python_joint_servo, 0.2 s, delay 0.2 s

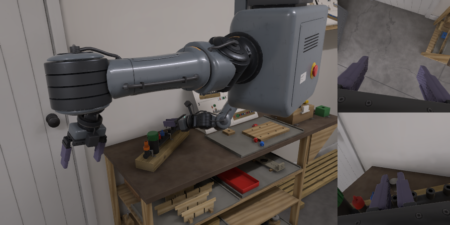R joints 53 39 -117 94 61 -39 -121, 570 -156 143, 96 17 -21, 18 -98 0, 16. L joints 123 82 -130 127 -75 -19 -58, 406 433 269, 31 16 -94, -15 -97 -21, 94. Torso joints 756. Base. Camera -290 824 692, 61 -71 -36, -77 -64 -5
right.servo_j([0.930, 0.675, -2.045, 1.646, 1.056, -0.672, -2.106])
right.gripper.move(0.016)
left.servo_j([2.153, 1.425, -2.262, 2.215, -1.312, -0.335, -1.009])
left.gripper.move(0.094)
torso.move(0.756)
base.move(0.000, 0.000, 0.000)

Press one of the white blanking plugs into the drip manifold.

right.servo_j([0.928, 0.662, -2.060, 1.622, 1.063, -0.669, -2.092])
right.gripper.move(0.008)
left.servo_j([2.152, 1.426, -2.263, 2.214, -1.308, -0.336, -1.011])
torso.move(0.757)
